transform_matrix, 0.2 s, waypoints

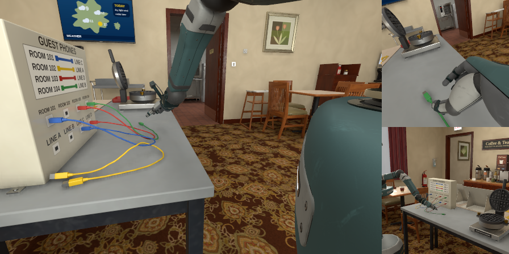R 785 -323 850, 79 23 -57, 27 -96 -1, 23, tips 15 20 124, 15 74 125, 6 43 74. Base. Camera 153 235 1023, 56 -78 -28, -81 -59 0
matrix: 0.553 0.273 0.787 0.785 0.152 -0.962 0.227 -0.323 0.819 -0.006 -0.573 0.850; gripper: 0.023; thumb: 0.015 0.020 0.124; index: 0.015 0.074 0.125; middle: 0.006 0.043 0.074
base: 0.000 0.000 0.000

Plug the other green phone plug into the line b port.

matrix: 0.551 0.269 0.790 0.788 0.152 -0.963 0.222 -0.335 0.820 -0.002 -0.572 0.833; thumb: 0.014 0.020 0.124; middle: 0.006 0.044 0.074
